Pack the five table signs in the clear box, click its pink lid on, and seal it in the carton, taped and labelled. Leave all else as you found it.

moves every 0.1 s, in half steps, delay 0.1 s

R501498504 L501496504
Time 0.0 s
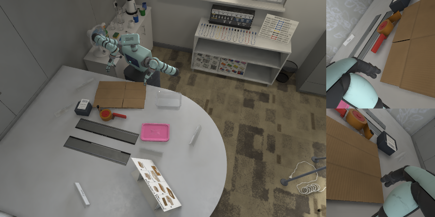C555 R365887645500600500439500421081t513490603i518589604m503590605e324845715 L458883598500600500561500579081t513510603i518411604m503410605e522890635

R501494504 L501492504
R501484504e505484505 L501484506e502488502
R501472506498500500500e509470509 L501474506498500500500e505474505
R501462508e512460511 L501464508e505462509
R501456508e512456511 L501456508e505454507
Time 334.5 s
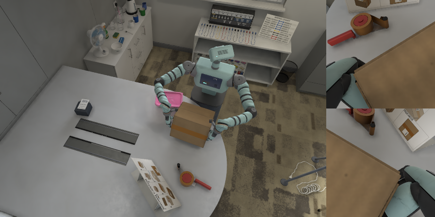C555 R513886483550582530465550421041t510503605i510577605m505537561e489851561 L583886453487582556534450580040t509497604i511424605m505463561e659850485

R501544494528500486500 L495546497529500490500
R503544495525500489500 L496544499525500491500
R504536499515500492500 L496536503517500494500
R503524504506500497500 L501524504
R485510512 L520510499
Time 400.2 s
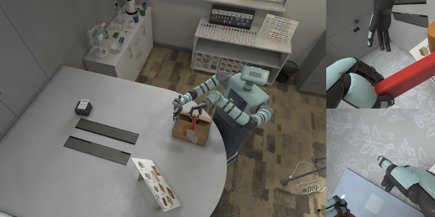C555 R530812452559458431423496437000t554580567i519567588m504571594e558873548 L544800446465531412593501463016t512476604i517448605m505447605e638806436

R519496493 L490492542500522500500
R510496499
hold
R504498501 L504498499
hold
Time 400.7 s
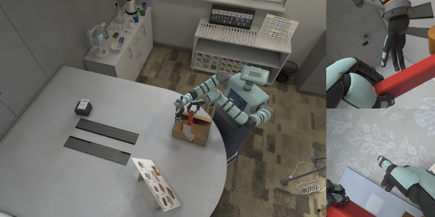C555 R532812451559458431423496437000t554580567i519567588m504571594e558874547 L542800451456532416589500454016t512476604i517448605m505447605e637807437

L504496501498500502500
R506496503
hold
R506494501 Lt504471488i500517493m499513494
hold
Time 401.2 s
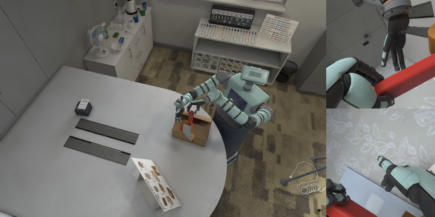C555 R532812451559458431423496437000t554580567i519567588m504571594e558874548 L542800451456531416589501454016t513476604i517448605m505447605e637807436

hold
hold
R535498487
R565498473 L505494503
R567496473
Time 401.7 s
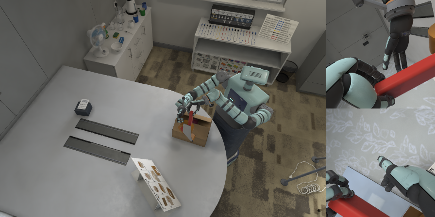C555 R537812449559458431423496437000t554580567i519567588m504571594e558874547 L542800451456531416589500454016t513476604i520448605m503447605e637807436

R562496478500500502500
R552496483
R543496488 L504496501
R525496495
hold
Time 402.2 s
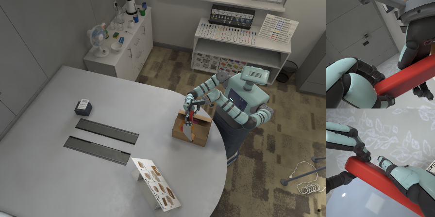C555 R550812443559458431422495437000t554580567i519567588m504571594e558873547 L542800451456531416589501454016t513477604i520449605m503447605e637807436

hold
Ri500494497m500493496
Ri500489494m500488493
Ri500490494m500488493
Ri499491493m500489492
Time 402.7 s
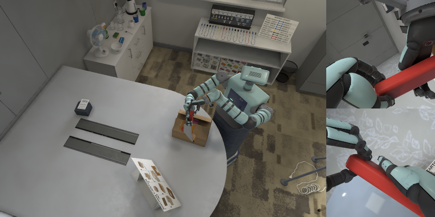C555 R550812443559458431423495437000t555580567i519558583m504560587e558873547 L542800451456531416589500454016t513477604i520449605m503447605e637807436

Ri499500500m500491492
Ri500502502m500492491
Rm500494491
Rm500495490
Rm500494490
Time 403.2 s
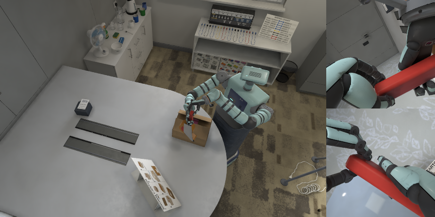C555 R550812443559458431423495437000t555580567i519558583m504548573e558873547 L542800451456531416589500454016t513477604i520449605m503447605e637807436

Ri500498498m500499499
Ri500497498m500499498
Ri500496497m500499497
Ri500495496
Ri500494495m500498495
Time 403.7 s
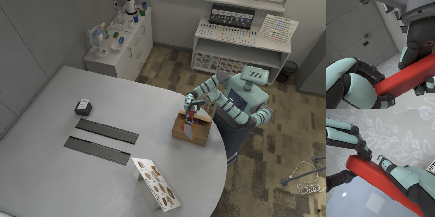C555 R550812443559458431423495437000t555580567i519554580m504545570e558873547 L542800451456531416589501454016t513477604i520449605m503447605e637807436

Ri500495495
Ri500496496m500498495
Ri500496496
Rm500498495
Ri499497496
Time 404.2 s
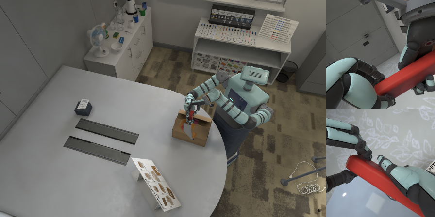C555 R550812443559458431423495437000t556580566i519549576m504543567e558873547 L542800451456531416589501454016t514477604i520449605m503448605e637807436

Ri499497496
Ri500497496m500499495
Ri501497496m500499495 L504496501500500500500t502484495i498508497m500506497
Rm500499495 Lt499500500i500500501m500500501
Ri500497496 Lt500501500i500499500m500499500
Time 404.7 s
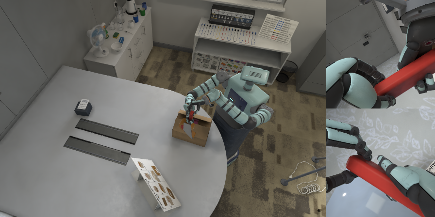C555 R550812443559458431423495437000t556580566i518546574m504542566e558874547 L542800451456531416589500454017t514478605i519449605m503448605e638807436

Rm500499495 Lt499501500i501498500m500498500
Ri500497496 Lt500501499i500498499m500498499
Ri500497496m500499495 Lt500502500i500498500m500497500
Ri500497496 Lt499507499i500492500m500492500
Ri500497496m500499495 Lt499509500i499488500m500488500
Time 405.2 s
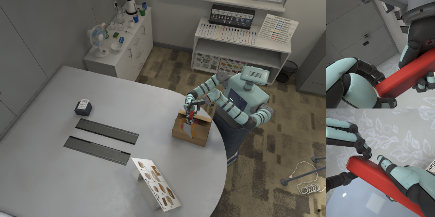C555 R550813443559458431423495437000t556580566i518543572m504541565e559874547 L542800451456531416589501454026t514482604i520444605m503443605e638807436

Ri500497496 Lt499507500
Ri500497495 Lt499503500i498494500
Rm500499495
hold
L515494524
R505494505i500498495 L536486560
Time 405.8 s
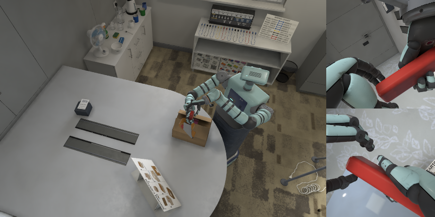C555 R550813443559458431423495437000t556580566i518542572m504540564e559874547 L542800451456531416589501454042t513488604i518434605m503433605e638807436

R497494521501500504500 L546486572506496501500t500505500i500494500m500495500
R484496545503498506500 L544496557516492502500t500511500i500489500m500489500
R470496565505496509500i500498495m500499495 L539508535525490505500t500516500i500487500m500485500
R460496578506494511500 L534516516529486506500t500513500i500488500m500487500
R457496583506494511500 L531520504533484506500i500492500
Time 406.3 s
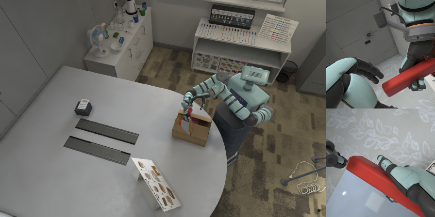C555 R545813454562461431424493435000t556580566i518541571m504539564e555875556 L553800465460541418591510460068t513501604i518421605m503420605e639802439

R457496583506494511500i500498495 L531522502535484507500
R457496583506494511500m500499495 L534522501533484508500e516492488
R457494585504492512500 L536520501533484506500
R461494582504492512500i500498495 L534520501533484508500
R462500576506494511500m500500495 L533524504533486508500
